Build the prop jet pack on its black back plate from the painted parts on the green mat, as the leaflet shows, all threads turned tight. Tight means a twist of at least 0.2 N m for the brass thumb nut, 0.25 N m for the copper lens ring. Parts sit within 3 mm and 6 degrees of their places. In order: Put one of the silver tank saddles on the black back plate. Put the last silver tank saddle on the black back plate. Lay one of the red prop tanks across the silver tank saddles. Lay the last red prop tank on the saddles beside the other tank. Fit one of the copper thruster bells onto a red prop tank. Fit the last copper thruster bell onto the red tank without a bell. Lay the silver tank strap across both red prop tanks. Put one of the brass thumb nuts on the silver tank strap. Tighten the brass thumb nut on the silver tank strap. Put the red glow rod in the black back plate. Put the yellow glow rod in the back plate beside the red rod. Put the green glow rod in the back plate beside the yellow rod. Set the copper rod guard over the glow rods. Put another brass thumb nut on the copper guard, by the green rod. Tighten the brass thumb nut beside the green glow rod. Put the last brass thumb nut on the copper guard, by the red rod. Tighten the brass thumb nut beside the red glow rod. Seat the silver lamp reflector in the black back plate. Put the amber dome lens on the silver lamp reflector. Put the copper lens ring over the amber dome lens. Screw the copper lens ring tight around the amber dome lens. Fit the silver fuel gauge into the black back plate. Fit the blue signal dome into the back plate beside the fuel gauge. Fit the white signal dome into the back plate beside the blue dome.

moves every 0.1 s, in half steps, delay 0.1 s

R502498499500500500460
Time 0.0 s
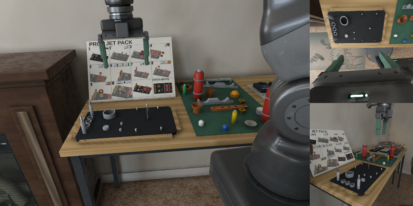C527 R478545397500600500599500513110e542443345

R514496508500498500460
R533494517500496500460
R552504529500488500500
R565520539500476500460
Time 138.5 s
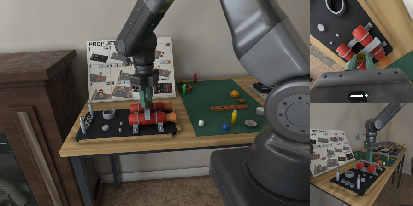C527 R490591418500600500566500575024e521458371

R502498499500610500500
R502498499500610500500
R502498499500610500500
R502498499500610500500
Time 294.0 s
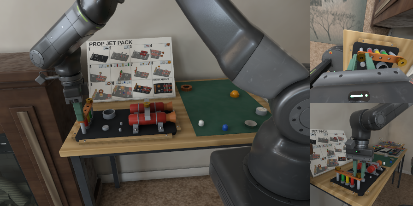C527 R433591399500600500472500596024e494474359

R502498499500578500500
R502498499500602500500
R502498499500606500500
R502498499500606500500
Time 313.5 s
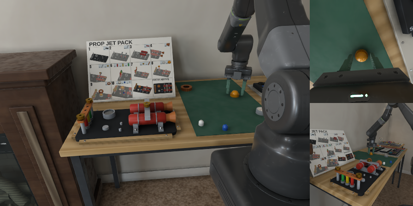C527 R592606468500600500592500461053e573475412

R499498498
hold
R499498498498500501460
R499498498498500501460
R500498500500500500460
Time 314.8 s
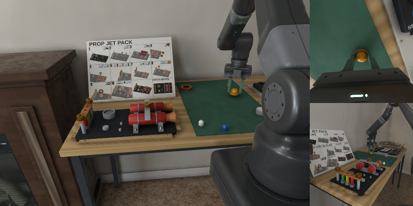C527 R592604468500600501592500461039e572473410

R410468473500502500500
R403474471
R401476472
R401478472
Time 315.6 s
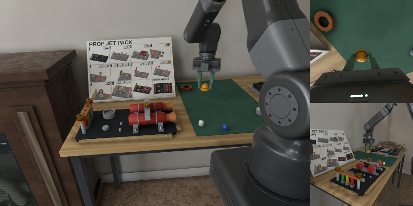C527 R551591456501600500591499459039e551462396

R403480471
R403482471
R401482472500502500500
R401484472
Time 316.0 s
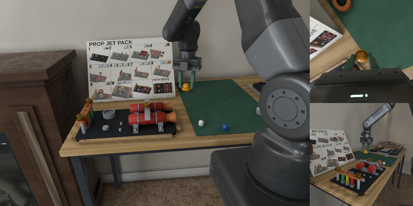C527 R532588451500600500591500459039e541460389

R401486472
R403488471
R403490471499502503500
R401494472
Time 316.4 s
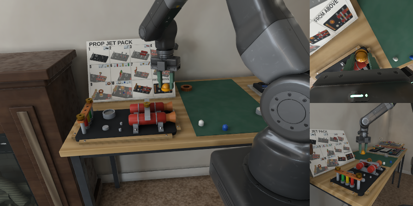C527 R510585445501600500591499458039e531460383

R400500470500502500500
R402504469500502500500
R403508471
R404514473
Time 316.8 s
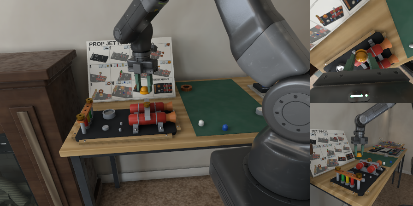C527 R485584437501600500590499456039e520463379

R406522472501502502500
R407526472
R413528474
R420532477
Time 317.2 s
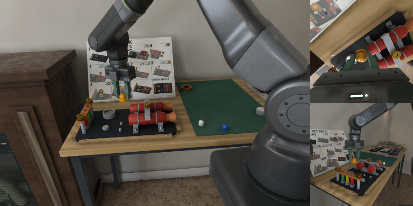C527 R463589431501600500589500455039e508470377

R444534483
R468530489
R489514494
R499502496
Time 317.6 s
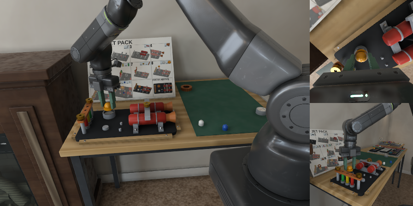C527 R450597428500600500589500455039e499478377

hold
R502498499
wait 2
R504498499
R504498500
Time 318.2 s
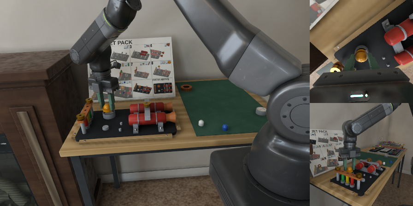C527 R449597427500600500589500455039e499478377

hold
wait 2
R501500497
R503504497
R503508497
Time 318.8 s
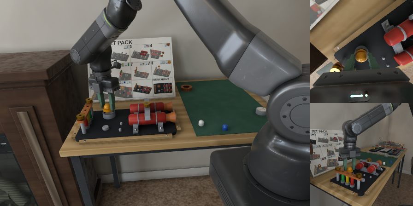C527 R450597428500600500589500455039e499478377

R501510497
R501510497
R501508497
R503508497
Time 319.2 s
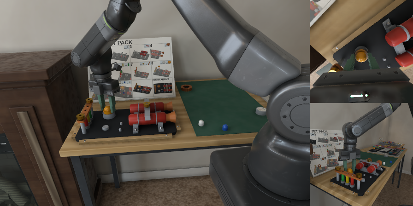C527 R450600427500600500589500455039e498480377

R504508499
hold
R502500499
hold
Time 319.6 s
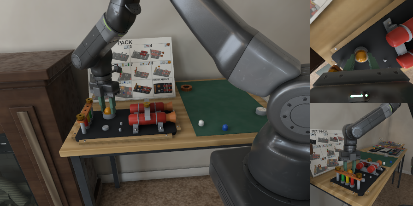C527 R450601427500600500589500455039e497480377

hold
R502500499500502500532
hold
R502500499500500500500
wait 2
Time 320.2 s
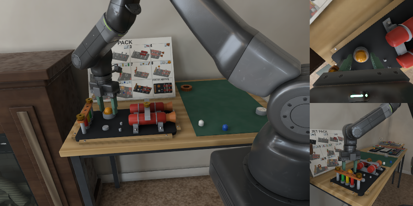C527 R450601427500600500589500455067e497480378

hold
R502482499
R504458499
R524446506501496502500
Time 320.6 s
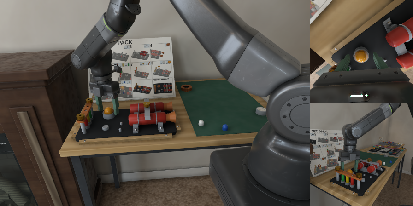C527 R450600427500600500589500455071e498480377

R556450517501488502500
R580462529503480501500
R588472534503472503500
R590482533503466503500
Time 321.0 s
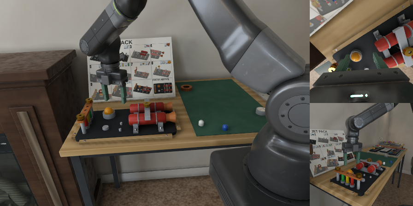C527 R460590431499600501593501463071e507471377

R590488533503466503500
R590488533505466502500
R590488533505464502500
R590490533505464502500
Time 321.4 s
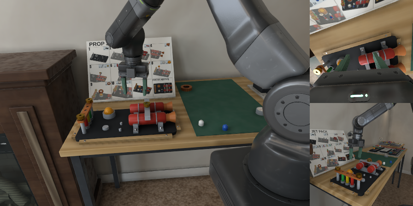C527 R479587439496600503599505488071e518465380

R591492535507464502500
R590492538507464502500
R589492540507466502500
R585496542507466502500
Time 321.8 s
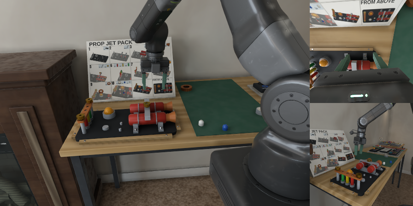C527 R499586448492600506599507516071e529461384

R583498547507464502500
R581502552506464500500
R578506556506466500500
R572510562509466501500
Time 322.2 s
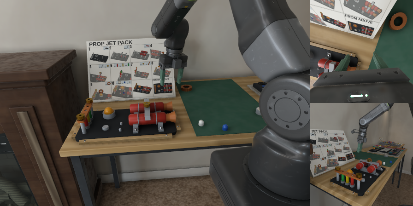C527 R517586459489599508591507542071e539461390

R564514570509464501500
R553522574508464499500
R541530578509466501500
R536534581509470501500
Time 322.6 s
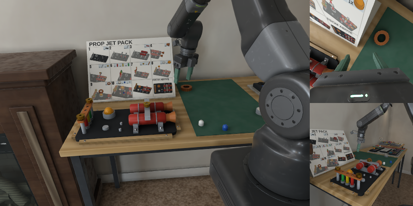C527 R531589474486598510576504565071e545467401

R535536579508474499500
R527538564506482500500
R515536544
R507526523502498499500
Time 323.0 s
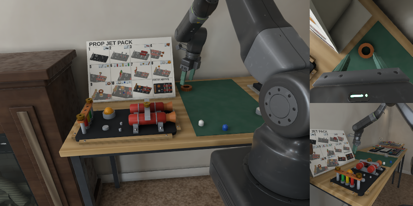C527 R538598491483598512562501578071e549479413

hold
R500500500
hold
hold
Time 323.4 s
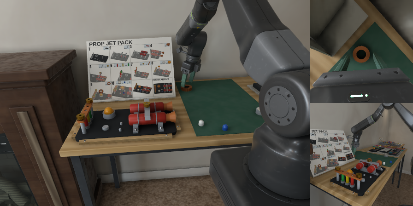C527 R539601494484598513562500579071e549483416

hold
hold
hold
R499498496
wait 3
R498514501
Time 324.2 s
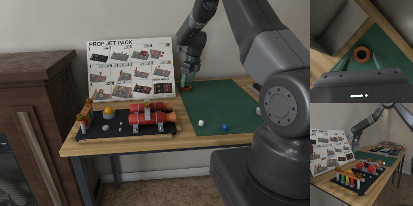C527 R538601494484598513562500579071e549483416

R497528503
R495530504
R496520501
R498510501
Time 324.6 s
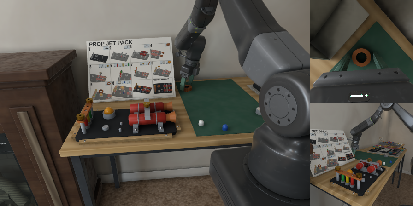C527 R537607495484598512562500579071e548486418

R500500500
hold
hold
R501498497500500500460
R501498497500500500460
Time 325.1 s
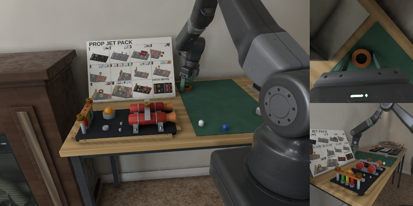C527 R537607495484598513562500579071e548487419

R500498500500500500460
R500498500500500500460
R501496497500500500490
R500476496500500500490
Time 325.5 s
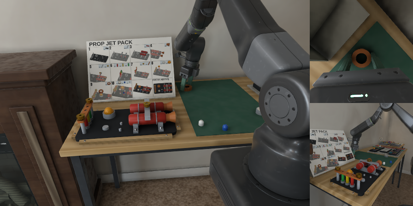C527 R537607495484598512562500579057e548487419

R498454490500498500490
R488434470499490498500
R480426448499480498500
R474430433499470496500
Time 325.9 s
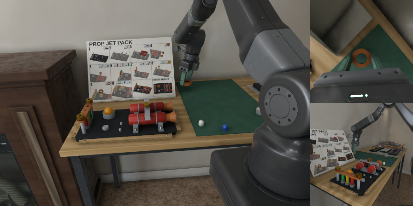C527 R535597491484598512557500582057e548481414

R470440424499464496500
R464452419499462496500
R459458417499462496500
R450468421499462496500
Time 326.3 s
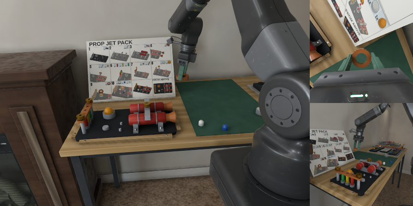C527 R528584474484599507533499594057e546467401

R439476425497462499500
R430486431497462499500
R424492437497462499500
R420498443498462501500
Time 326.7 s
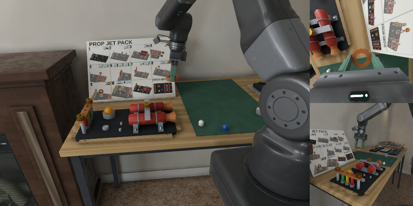C527 R517580460485599502508499600057e541461391

R417502447498462501500
R415506452498462501500
R413510454499462503500
R412512457499462503500
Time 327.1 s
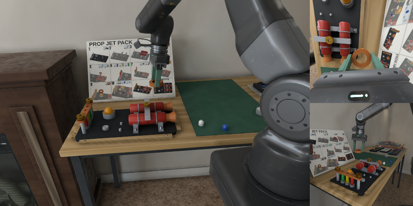C527 R496581447486599496475501597057e532461386

R413514459499464503500
R412514461497464503500
R412514461498462505500
R412516461498462505500
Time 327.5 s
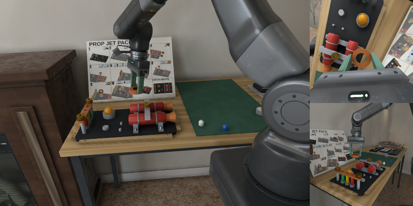C527 R476585438486599490449502586057e521465384

R414516461500464504500
R414520461500468504500
R416524462500476504500
R438528473499486503500
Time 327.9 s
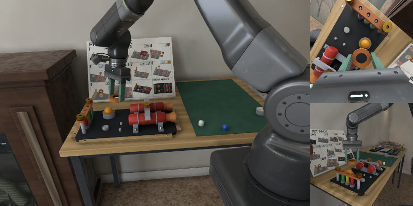C527 R459588431487598486430501571057e510471381

R464526484499494503500
R486516492
hold
hold
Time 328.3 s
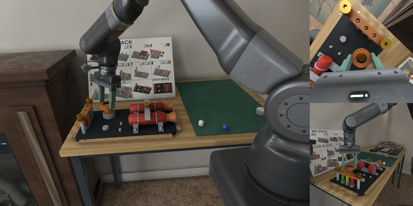C527 R449594426486598484425500566057e504477381

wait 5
R504498499
hold
hold
hold
R502500499
R502504499
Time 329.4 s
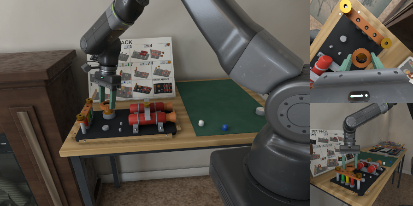C527 R449594426486598484425500567057e504477381

R500508500
R499510498
R501510497502500499500
R504510499
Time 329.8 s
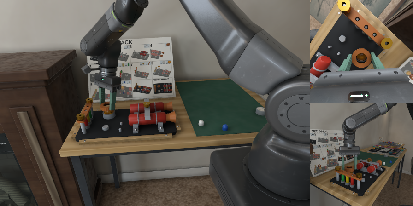C527 R449596427486598484425500567057e503478382

R502508499
R502508499
R501508497
R501510497
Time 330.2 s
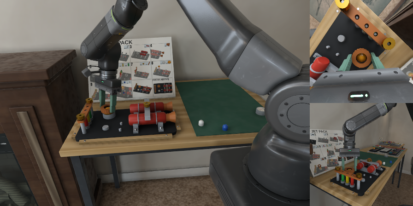C527 R449599427487598485425500567057e502479382

R502508499
R502504499
hold
hold
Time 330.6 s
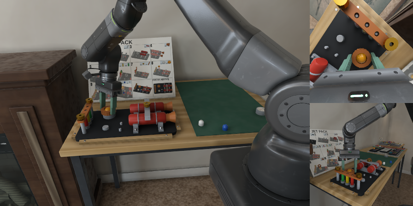C527 R449601427487598485425500567057e501480383

R502498499500500500510
R502498499500500500509
hold
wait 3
R504498499505500496500
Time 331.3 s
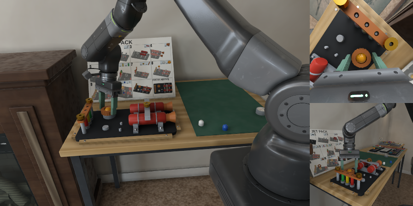C527 R449601427487598485425500567066e501480383

R504500500513500489500
R503500501518500485500
R503500501521500483500
R504498500516500487500
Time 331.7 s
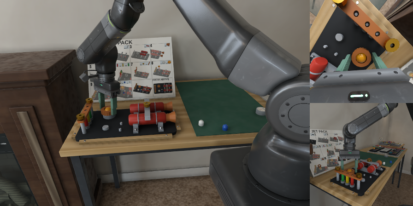C527 R449601427494600492425500567066e499480380

hold
R503498501502500499500
hold
hold
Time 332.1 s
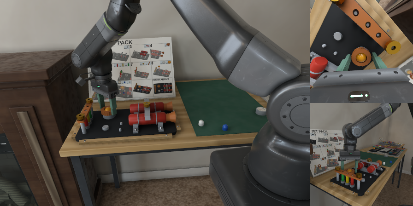C527 R450601427499600500425500567066e498480378

hold
R503498497500494500500
R503498497500458500500
R502498499500420500500
R502498499500404500500
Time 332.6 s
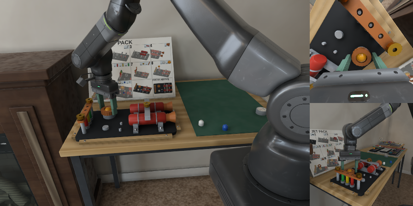C527 R450601427500600500421500562066e498480377

R502498499502402499500
R501498497502402499500
R501498497500400500500
R504498499500400500500
